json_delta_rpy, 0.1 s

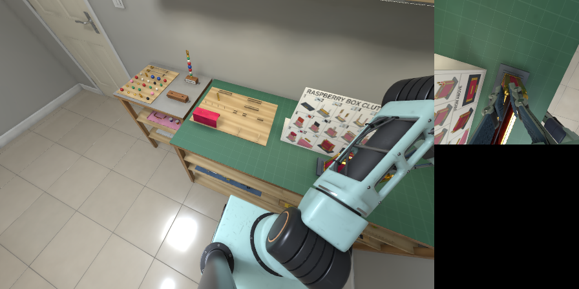R 490 -415 155, 1 1 -100, -83 -56 -1, 13. Base. Camera -18 162 720, 48 21 -85, 40 -91 0

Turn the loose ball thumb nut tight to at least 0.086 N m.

{"arm": {"rotation": {"roll": 0.0, "pitch": 0.0, "yaw": -0.5}, "grip": 0.00}}
